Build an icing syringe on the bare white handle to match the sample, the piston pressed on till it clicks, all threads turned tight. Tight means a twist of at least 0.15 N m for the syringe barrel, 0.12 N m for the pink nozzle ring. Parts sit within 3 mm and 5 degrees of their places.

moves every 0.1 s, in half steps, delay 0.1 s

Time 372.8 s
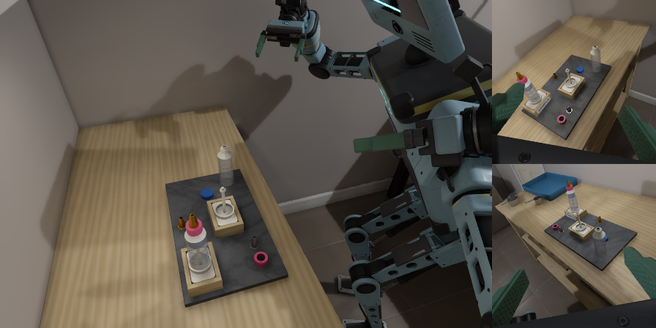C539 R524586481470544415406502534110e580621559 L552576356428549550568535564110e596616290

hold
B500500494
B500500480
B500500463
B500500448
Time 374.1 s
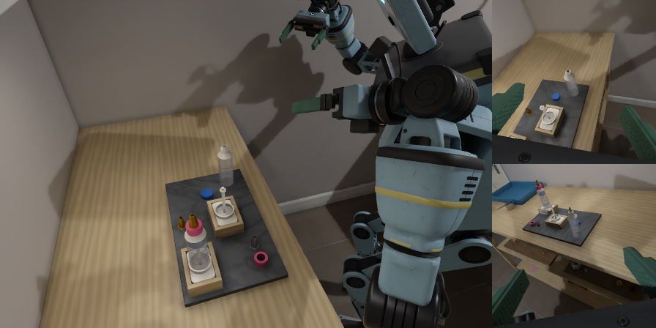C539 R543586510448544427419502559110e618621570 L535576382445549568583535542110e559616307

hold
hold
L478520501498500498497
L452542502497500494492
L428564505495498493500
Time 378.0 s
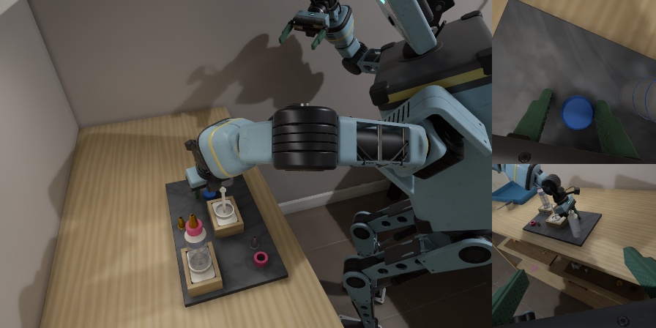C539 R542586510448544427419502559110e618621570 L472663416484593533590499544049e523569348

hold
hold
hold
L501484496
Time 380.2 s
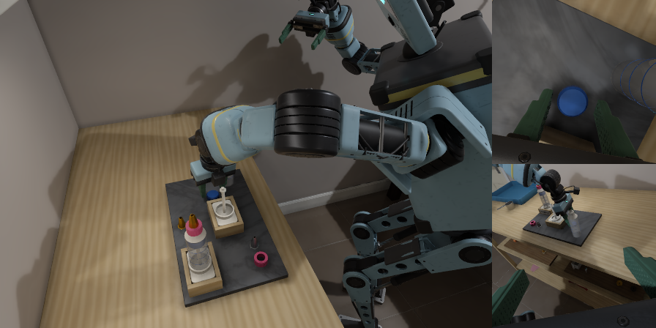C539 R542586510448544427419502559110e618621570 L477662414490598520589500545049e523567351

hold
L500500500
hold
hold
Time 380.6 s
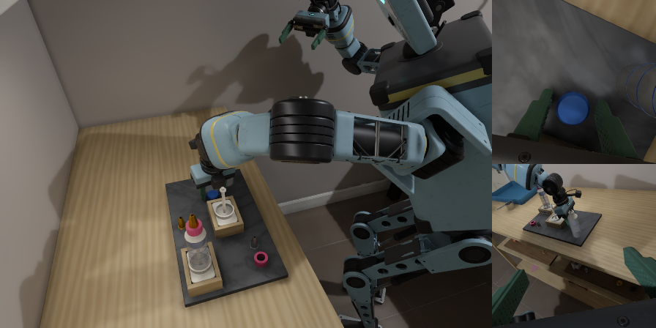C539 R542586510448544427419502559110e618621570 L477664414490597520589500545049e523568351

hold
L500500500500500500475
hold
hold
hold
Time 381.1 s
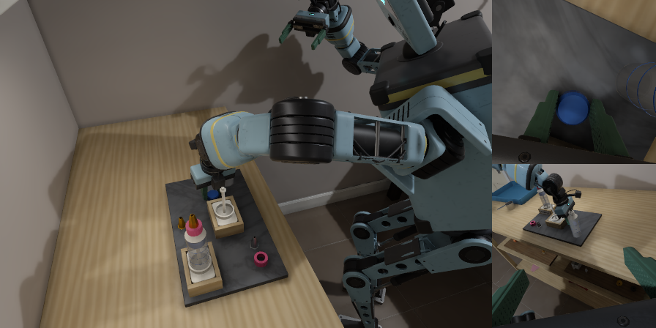C539 R542586510448544427419502559110e618621570 L477664414490597520589500545036e523568351

hold
hold
L506470499500498500500
L512438498500492500500
L525410493502476500500
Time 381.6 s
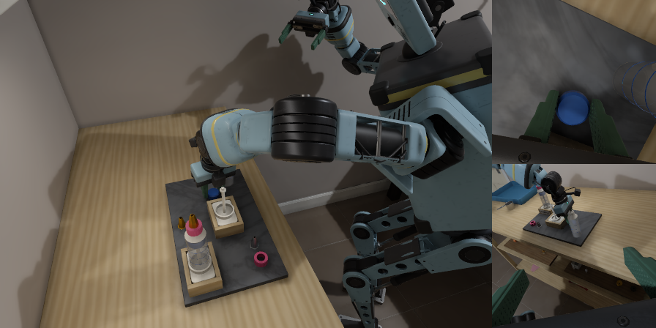C539 R542586510448544427419502559110e618621570 L478657414489597520588500547036e525564349

L542400483500458500500
L548396466500446500500
L544404446500442498500
L533426423500440498500e569466441
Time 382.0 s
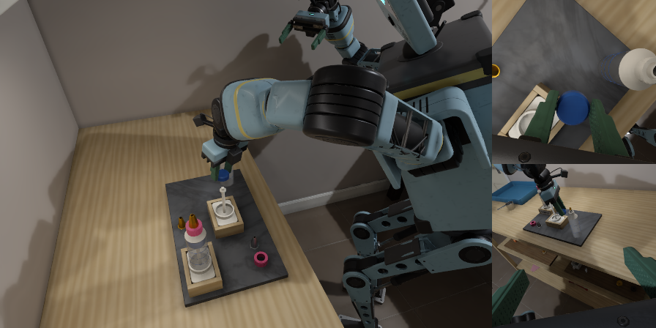C539 R542586510448544427419502558110e618621570 L486638409483597516570500572036e534553344

L523450410500440498500
L512474422500454498500
L503490445500470498500
L500498470498484500500
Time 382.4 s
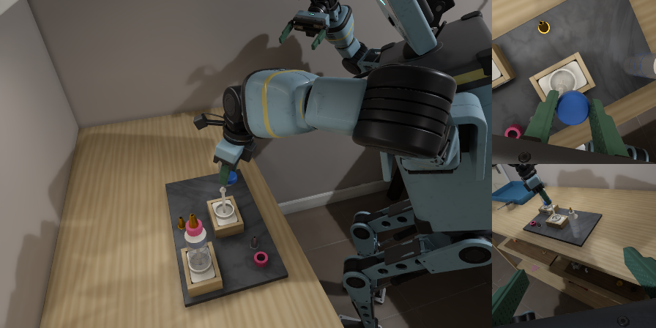C539 R543586510448544427419502559110e618621570 L490628392479597510539499592036e548548331

hold
hold
hold
L486504504
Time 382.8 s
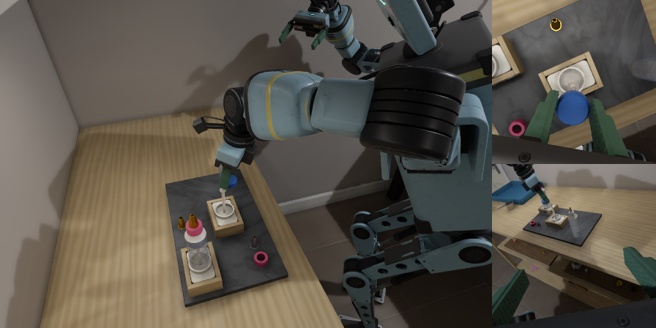C539 R542586510448544427419502559110e618621570 L490628390478597508534500594036e549548330

L476506505
L478508505
L486510504
L494514501
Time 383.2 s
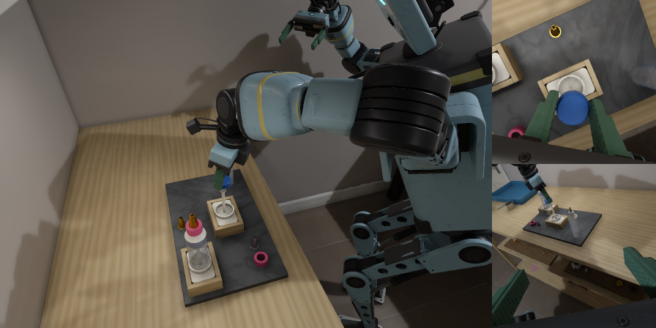C539 R542586510448544427419502559110e618621570 L486630391479597508534500594036e547548332

L498514500
L500514500
L500516500
L500516500
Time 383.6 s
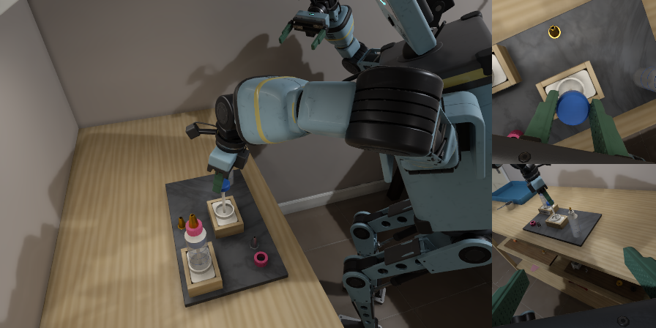C539 R542586510448544427419502559110e618621570 L485633391478597508535500594036e546549333

L500516500
L500516500
L500520500
L500524498
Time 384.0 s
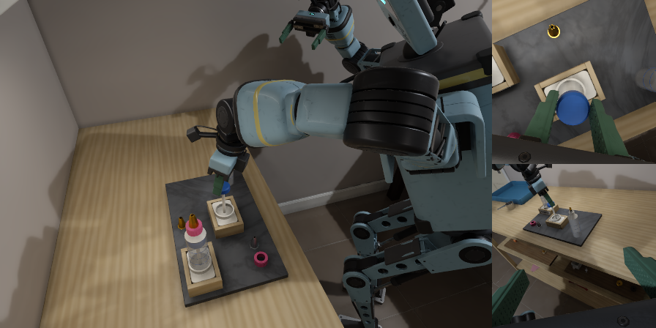C539 R543586510448544427419502559110e618621570 L485634391478597508535500594036e545550333

L500528498
hold
hold
L499528496
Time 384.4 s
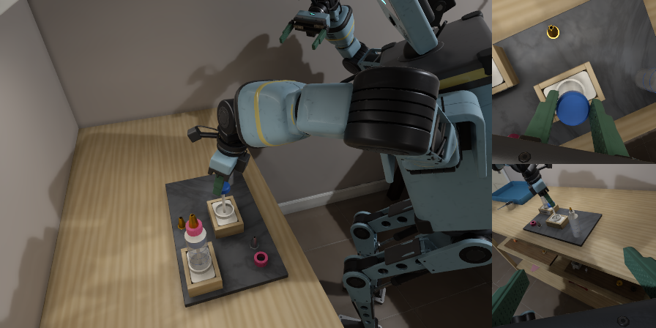C539 R543586510448544427419502559110e618621570 L485635391477597508535500594036e545550333

hold
L499526496
L499516496
L502506498499500496518
L502504498
hold
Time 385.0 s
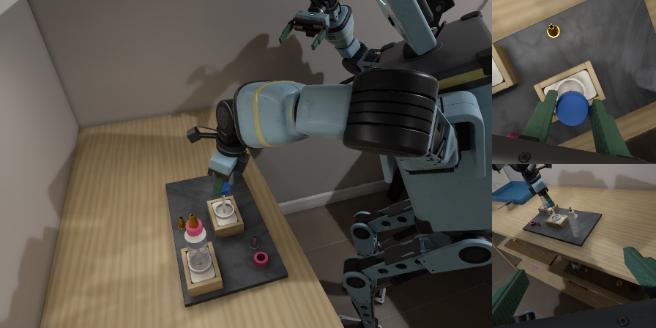C539 R542586510448544427419502559110e618621570 L485635391479597508535500594046e545550333

hold
hold
hold
hold
L504480499
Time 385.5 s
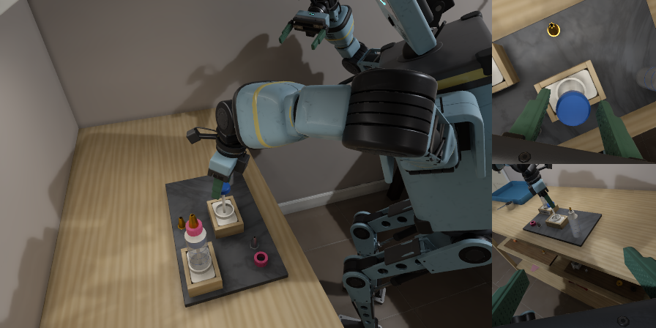C539 R542586510448544427419502559110e618621570 L485635391479597508535500594054e545550333

L508462501500498500500
L508462517500490498500
L505478538501480494503
L499488569501468490500e461488559
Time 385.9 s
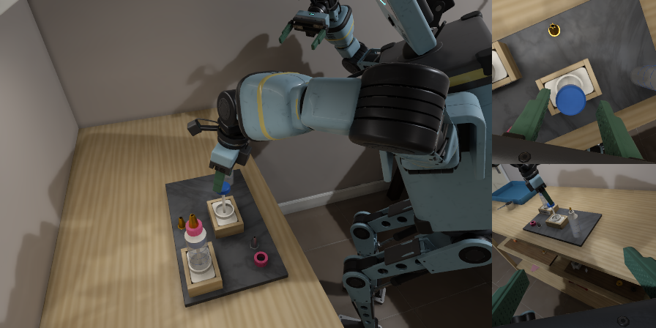C539 R543586510448544427419502559110e618621570 L487629392479597507532500595054e546547333

L496494595500460486503e441506574
L496496609500450484500e434516585
L498498609500444484503e439522588
L500496597502442484500e447528577
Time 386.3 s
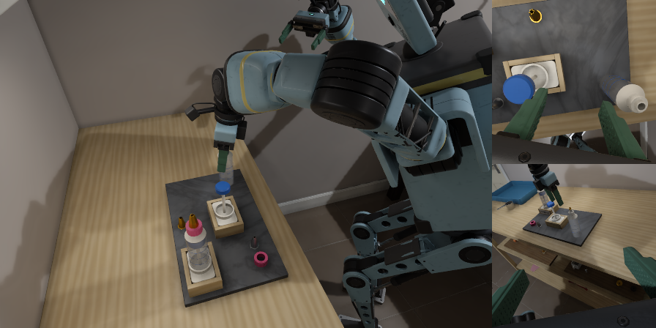C539 R542586510448544427419502559110e618621570 L486628414489599502497498600063e533548354

L502498578502446484500e455536560
L500500550502458488500e466536537
L499502526501474492500e480526517
L499500510502488498500e491514505
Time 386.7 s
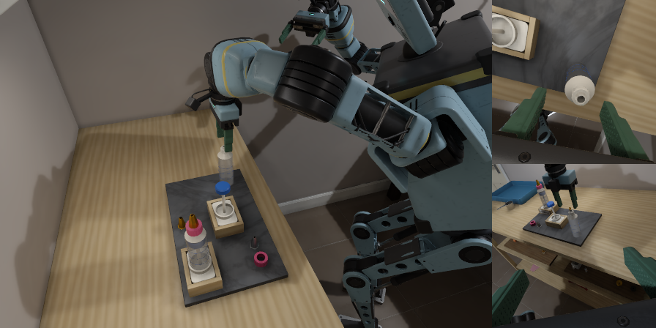C539 R542586510448544427419502559110e618621570 L487628428499600500465500594063e526554362

L501498504500496500500e496506501
L500500500e500502498
hold
L500506500
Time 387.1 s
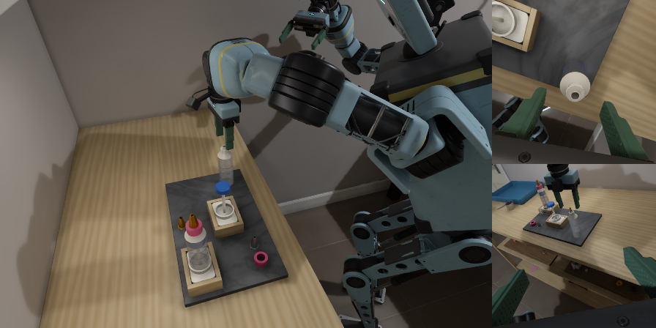C539 R542586510448544427419502559110e618621570 L486627429500600500459500591063e525556363

L500526500e487524494
L498554502e477548491
L496574501e475558491
L498580502500500500493e480548499
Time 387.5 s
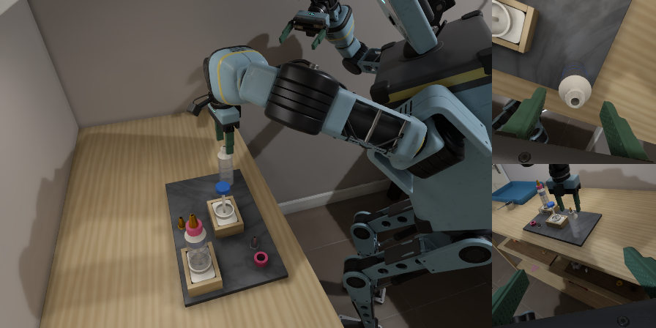C539 R543586510448544427419502559110e618621570 L486633429500600500459500591063e522561362

L498564502e484540500
L498542500e487536496
L500520498e493522495
hold
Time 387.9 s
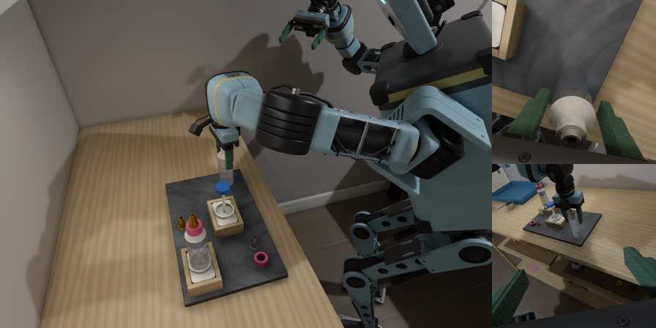C539 R542586510448544427419502559110e618621570 L486647430500600500459500591056e518570362

hold
hold
hold
L500500500500500500475
hold
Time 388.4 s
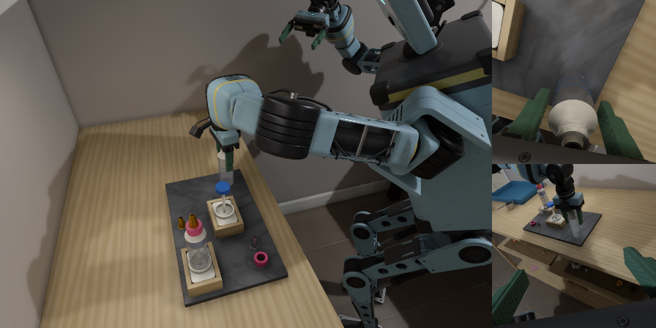C539 R542586510448544427419502559110e618621570 L486647430500600500459500591056e518571362

hold
hold
hold
hold
L499472496500496500500
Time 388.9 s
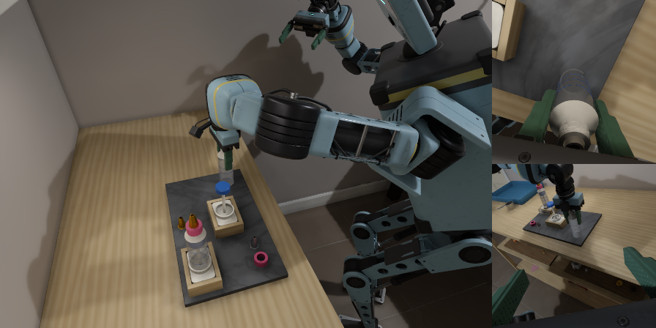C539 R542586510448544427419502559110e618621570 L486647430500600500459500591043e518571362

L501440490500492500500
L502412471500478500500
L504400453500464500500e528464454
L502394439502456500500e532468448
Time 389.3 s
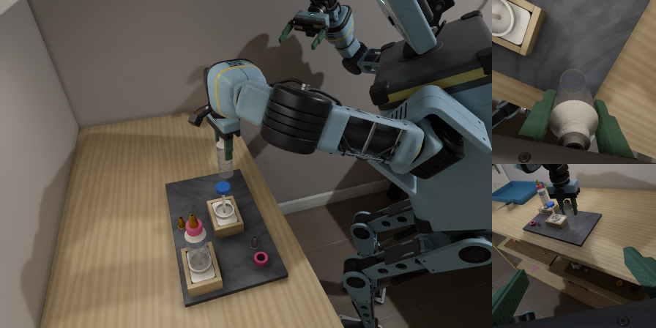C539 R542586510448544427419502559110e618621570 L486633425500600500449500586043e521566358

L503398431500452498500e536468447
L504406421500444498500e539472445
L503418413500438500500e541482440
L502444405500434500500e538496437
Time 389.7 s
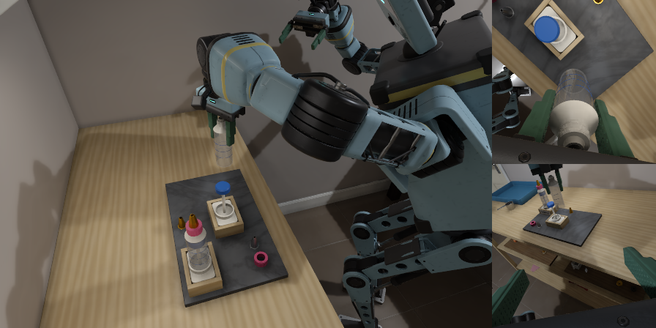C539 R542586510448544427419502559110e618621570 L486612410500600501420499560043e529559346

L502470405500434498500
L501494425500448498500
L500506452500466500500
L499506476498484500500
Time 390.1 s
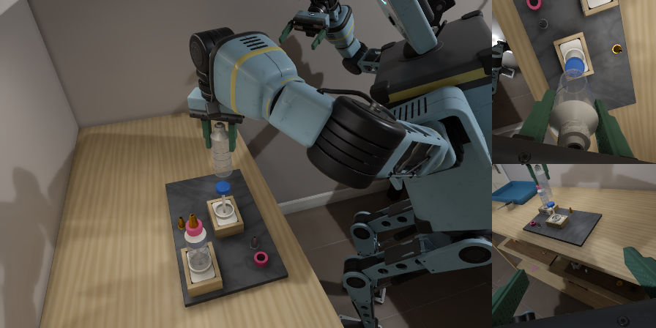C539 R542586510448544427419502559110e618621570 L487606392500600501402500521043e536560333

hold
hold
hold
L498516500
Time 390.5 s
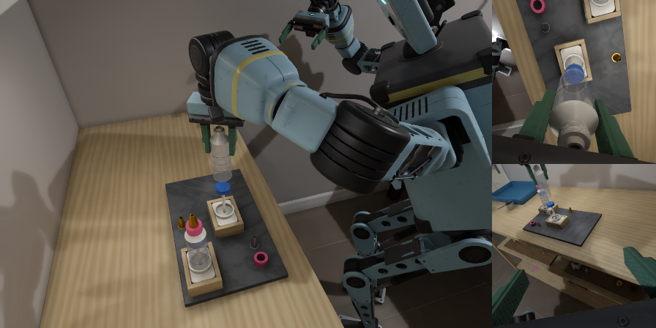C539 R542586510448544427419502559110e618621570 L486607390500600500402500517043e537560332

L498530500
L498534500
L498530500
L498530500
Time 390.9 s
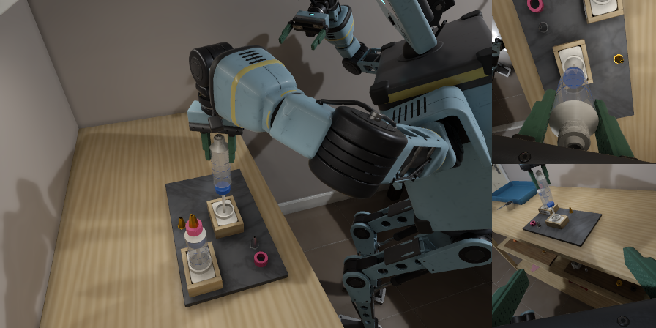C539 R542586510448544427419502559110e618621570 L486613390500600500402500517043e537562331

L500532500
L500544500e493522495
L498556500
L498564500
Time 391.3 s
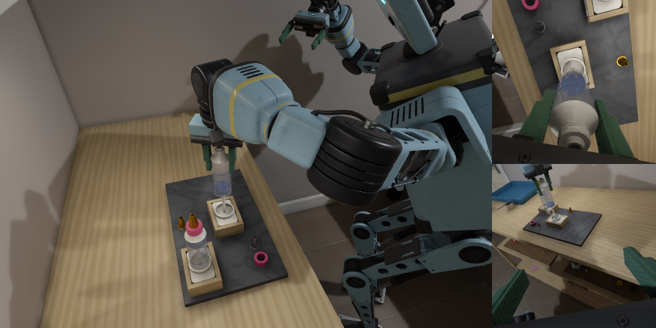C539 R542586510448544427419502559110e618621570 L486623390500600500402500518043e536566330

L498560500
L500550500
L500536500
L500518500
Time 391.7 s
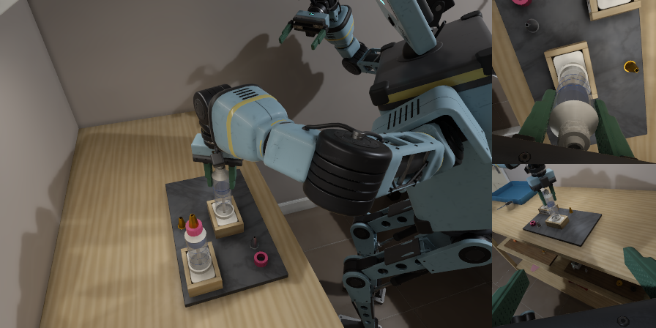C539 R542586510448544427419502559110e618621570 L486633390500600500402500518043e535569330

hold
hold
L502504500
L502508500
L502510500
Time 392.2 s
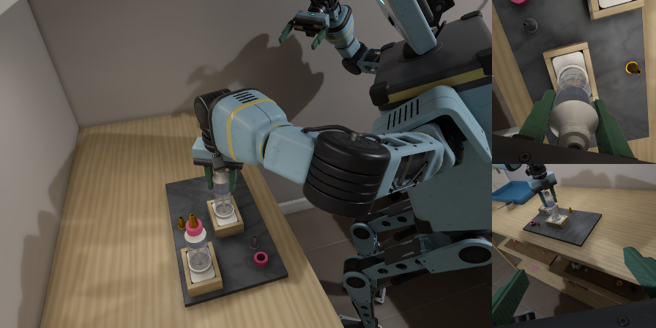C539 R542586510448544427419502559110e618621570 L486635390500600500402500518043e534570329

L502508500
L500510500
L500510498500506500500
L500506498500546500500e498512496
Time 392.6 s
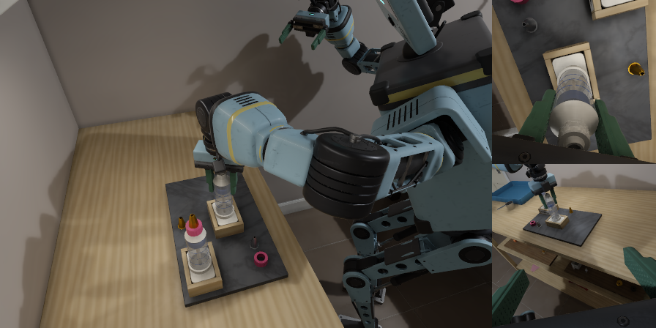C539 R542586510448544427419502559110e618621570 L487637390500600500402500518043e534570329

L500506498500590500500
L500506498500612500500
L500506500498616500500
L500506500498616500500e496510501
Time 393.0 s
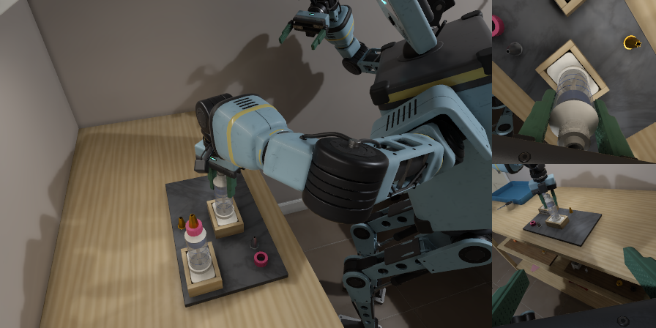C539 R542586510448544427419502559110e618621570 L487637390500600501425499566043e534572329

L500506498498614498500
L499506496498616498500e498514496
L501506496498616500500
L501506496498616500500
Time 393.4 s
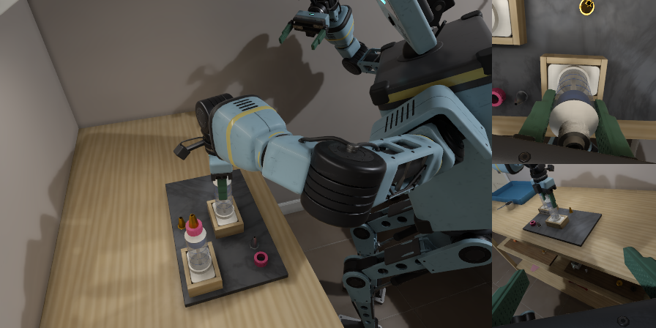C539 R542586510448544427419502559110e618621570 L486637391500600501500499600043e534574328

L499506496496616501500
L499506496496614499500e496510501
L499506496496614501500
L499506494496616501500
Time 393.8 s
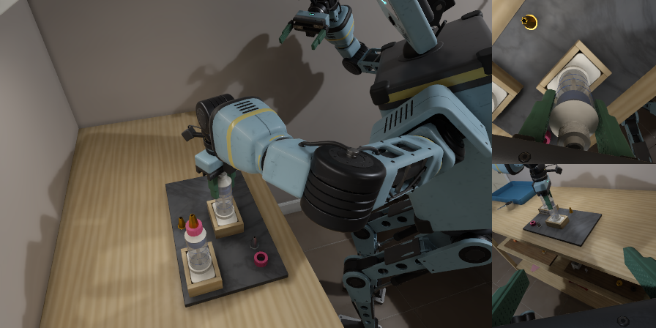C539 R543586510448544427419502559110e618621570 L487637391500600502582499558043e533576328

L499506494496616501500
L498506496496616501500e498506500
L498506496496616502500
L498506496498616502500
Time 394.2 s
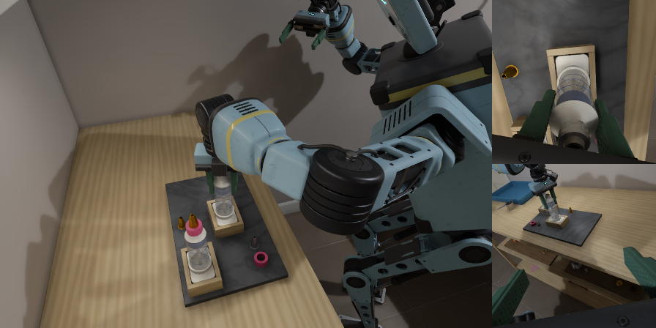C539 R543586510448544427419502559110e618621570 L487637390501600501599499486043e533576328

L498506496498614502500e498512498
L496506497498614502500
L496506497498616502500
L498506496498616502500
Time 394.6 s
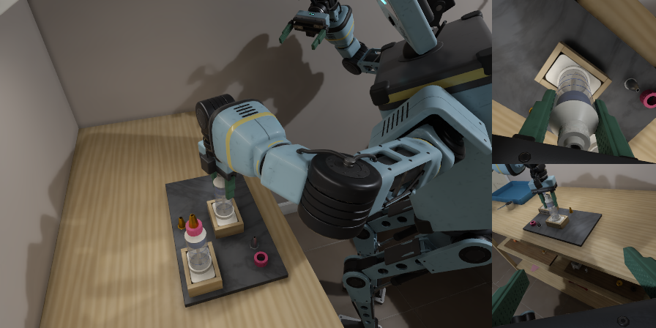C539 R543586510448544427419502559110e618621570 L487638390501600501546500411043e533578328

L498506498498608502500
L496506499498568502500e498506500
hold
L498506498500504502500
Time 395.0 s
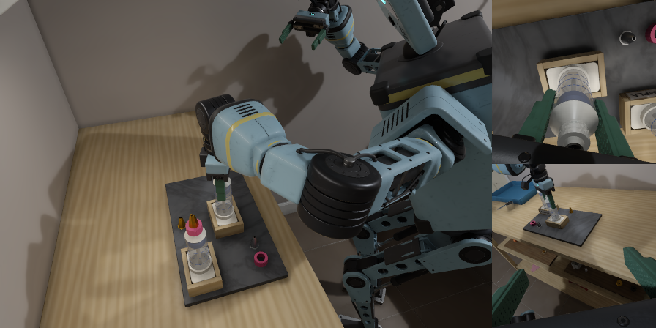C539 R543586510448544427419502559110e618621570 L487638390501600500487500401043e533578328

hold
L498500500500500500500
hold
hold
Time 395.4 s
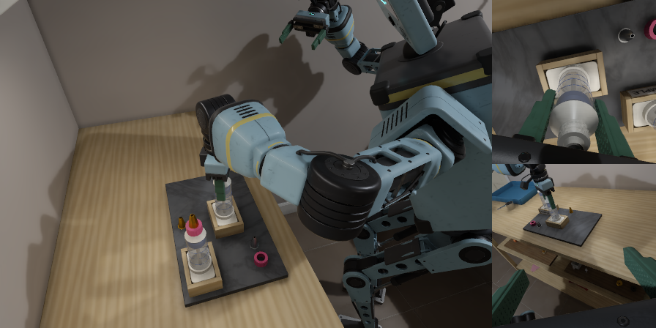C539 R543586510448544427419502559110e618621570 L487638390501600500486500401043e533578328

hold
L500502500500500500511
hold
hold
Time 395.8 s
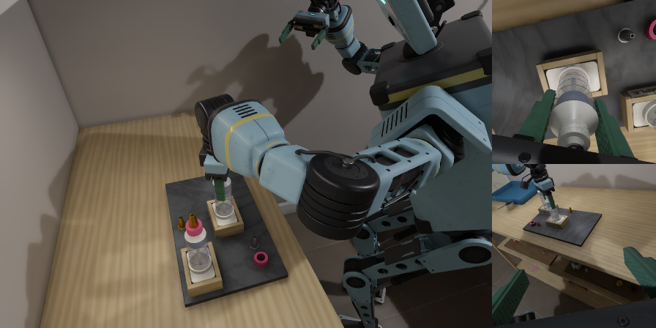C539 R542586510448544427419502559110e618621570 L487638390501600500486500401050e533578328

hold
L500500500500498502500
L498500498500464502500
L498502498500418502500
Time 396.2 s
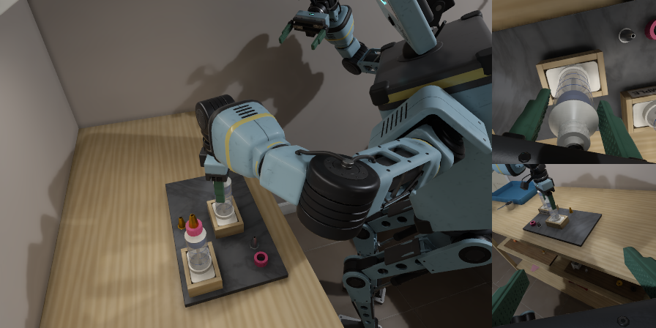C539 R542586510448544427419502559110e618621570 L487638390501600500489500401054e533578328

L500504498500392502500
L500502500500386500500e500500500
L500498500500386500500
L500500500500386500500
